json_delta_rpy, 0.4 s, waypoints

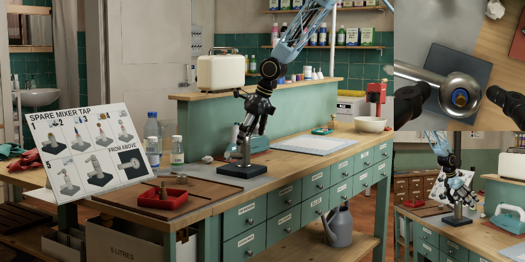R 731 248 138, 37 11 -92, 34 -94 3, 67, tips 0 -46 176, 30 117 163, 0 44 178, -30 119 162. Camera -391 1740 482, 66 -73 -17, -74 -67 0

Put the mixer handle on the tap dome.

{"arm": {"position": {"x": 0.4, "y": 0.7, "z": 42.6}, "grip": 0.36, "thumb": {"thumb_x": 0.0, "thumb_y": 3.2, "thumb_z": -0.1}, "index": {"index_x": 0.0, "index_y": 7.7, "index_z": -6.0}, "middle": {"middle_x": 0.0, "middle_y": -3.3, "middle_z": 0.0}, "ring": {"ring_x": 0.0, "ring_y": 5.4, "ring_z": -4.9}}}
